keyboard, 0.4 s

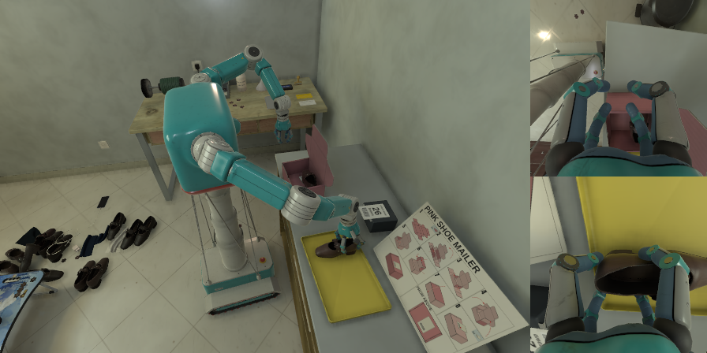R 287 975 639, 15 98 -15, -76 21 61, 60, tips 0 -36 122, 43 0 123, 0 37 123, -24 0 121. L 46 850 1238, 1 100 0, 54 0 84, 37, tips 0 25 123, 25 0 123, 0 -25 123, -25 0 123. Base. Camera 1842, -4 67 74, 100 6 0

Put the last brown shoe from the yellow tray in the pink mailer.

R> d1 r24 x16 index 1 -1 1 middle 0 1 0 ring -1 -1 1
